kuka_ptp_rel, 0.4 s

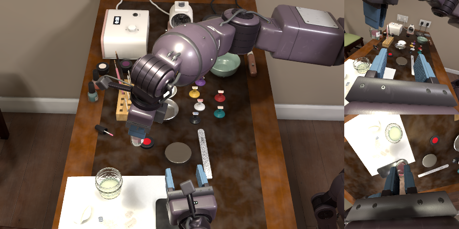R joints 146 31 -69 57 -99 100 -114, 876 64 243, 19 -4 -98, -18 -98 0, 13. L joints 127 92 -88 107 24 38 64, 771 169 212, 19 -98 1, -98 -19 -2, 58. Torso joints 21. Camera 806 760 1047, 0 -68 -73, -100 -2 2

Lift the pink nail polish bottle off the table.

R: PTP_REL {A1 5.16, A2 -4.07, A3 1.56, A4 1.13, A5 2.56, A6 5.13, A7 8.79}
R: GRIP(0.0)
